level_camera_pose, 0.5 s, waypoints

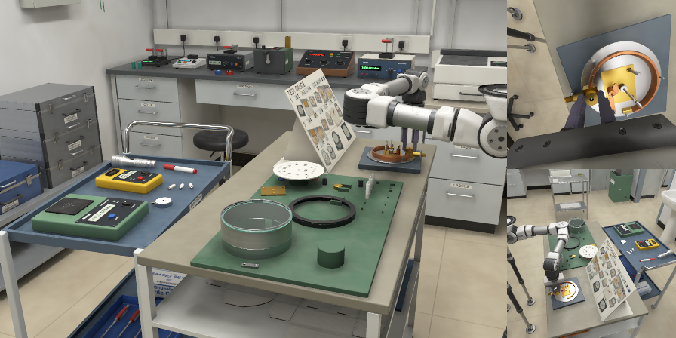R 509 572 1737, 0 100 0, -95 0 32, 22. Base. Camera 632, -1 35 94, 100 2 0
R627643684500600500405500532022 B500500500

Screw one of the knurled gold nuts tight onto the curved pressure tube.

R627643684500600500404500526037
